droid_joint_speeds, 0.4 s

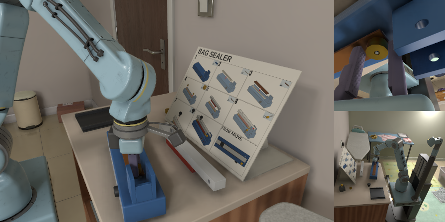R joints 5 18 -46 117 0 60 132, 351 -273 77, -1 0 -100, -47 -88 0, 31. Torso joints 414. Base. Camera 211 -688 398, 43 81 -40, 88 -48 -2

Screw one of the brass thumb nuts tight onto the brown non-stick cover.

[0.36, -0.04, 0.50, -0.07, -0.19, -0.02, -1.80, 0.56, 0.000, 0.000, 0.000, 0.000]
